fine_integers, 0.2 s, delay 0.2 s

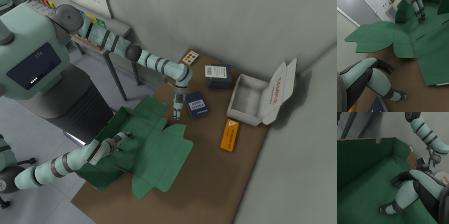R 527 -37 794, 14 2 -99, -1 100 2, 61, tips 10 2 104, 18 76 105, 3 75 105. L 654 229 808, 3 -6 -100, -47 88 -7, 60, tips 13 -3 104, 18 -76 105, 3 -76 105. Base. Camera 806 -107 1574, -22 37 -90, 85 53 1
52727,-3736,79445,-182,30030,317,6123,1028,184,10380,1811,7584,10497,340,7550,10512,65441,22929,80800,-7641,30299,-1075,6028,1271,-296,10439,1804,-7569,10512,318,-7598,10531,0,0,0

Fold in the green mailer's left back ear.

52833,-3911,78585,-164,30067,427,5841,1225,370,10417,1815,7393,10521,342,7571,10514,61477,18486,80388,-7126,30435,-1103,6074,1281,-254,10429,1810,-7609,10583,322,-7619,10532,5,9,-1
